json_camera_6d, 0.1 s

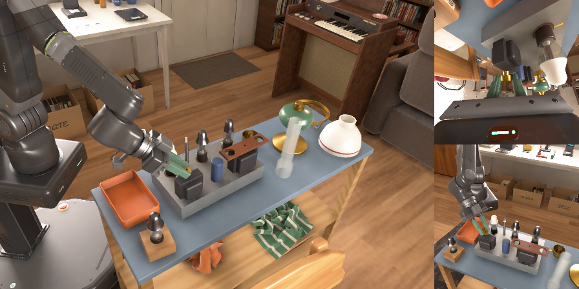R -86 64 863, 69 47 55, -18 -63 76, 24. Camera 747, 5 -77 -64
{"arm": {"position": [-0.086, 0.064, 0.863], "rotation": [-0.702, 0.621, 0.349, -0.181, -0.630, 0.755], "gripper": 0.024}}

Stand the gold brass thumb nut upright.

{"arm": {"position": [-0.086, 0.064, 0.863], "rotation": [-0.554, 0.700, 0.450, -0.188, -0.632, 0.752], "gripper": 0.000}}
